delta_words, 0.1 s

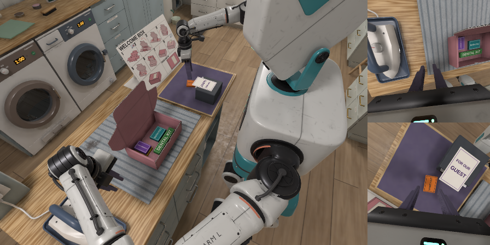R 21 711 903, 14 99 -1, -6 0 -100, 60. L -244 649 245, 9 98 19, 43 -21 88, 26. Base. Camera 791, -2 79 61, 100 2 0

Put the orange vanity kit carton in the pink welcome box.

R right 4 down 20 near 4 tipaway 0 L right 0 B500500500
